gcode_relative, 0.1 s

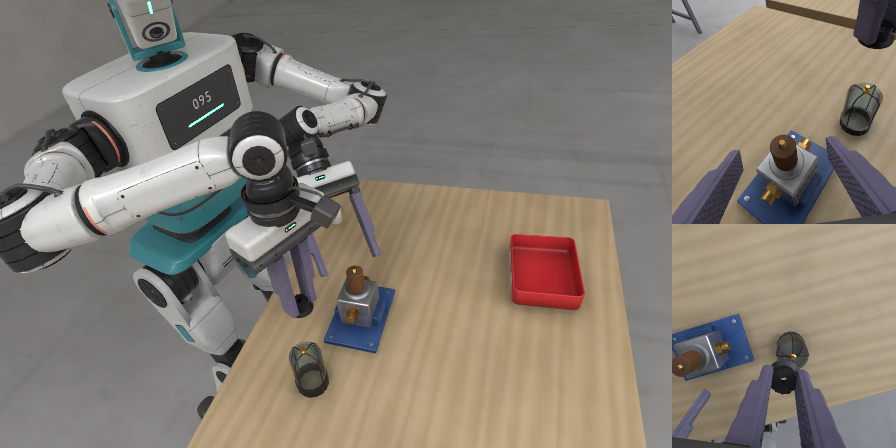R 530 -244 202, 0 0 -100, -20 -98 0, 25. L 512 -86 136, 58 -42 -70, -58 -82 0, 90. Base. Camera 875 -568 713, -48 61 -63, 84 53 -13

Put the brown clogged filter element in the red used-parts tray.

T1 G91 G1 X0.0 Y0.0 Z0.0 A0.0 B0.0 C0.0 S13.5
T2 G91 G1 X4.9 Y-3.0 Z-7.7 A0.0 B0.0 C0.0 S56.0
